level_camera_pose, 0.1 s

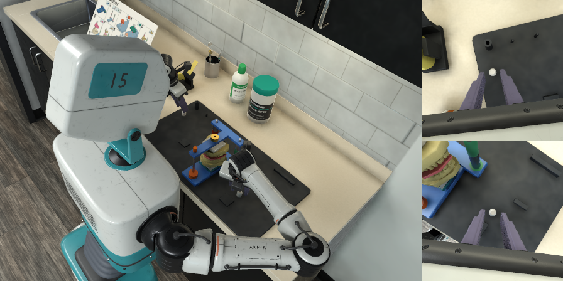R 188 1012 732, 13 94 32, 93 0 -37, 36. L -36 1012 1144, 27 94 21, 62 0 -79, 35. Base. Camera 1073, 6 73 69, 100 -9 0
R547753433513594532593500463036 L491753536527594521562500421035 B500500500

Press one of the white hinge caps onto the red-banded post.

L491754536
